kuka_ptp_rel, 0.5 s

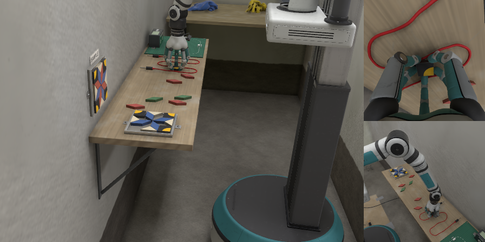R joints 25 59 94 0 27 -126, 548 -229 16, 0 0 -100, -17 99 0, 42, tips 0 -26 147, 26 -9 146, 18 24 147, -18 26 147, -24 -9 147. Torso joints 797. Base. Camera 238 1623 645, 13 -89 -44, -99 -16 4

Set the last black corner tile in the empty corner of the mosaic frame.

PTP_REL {A1 0.01, A2 -1.55, A3 0.95, A4 0.01, A5 0.59, A6 -0.01}
GRIP(26.4)
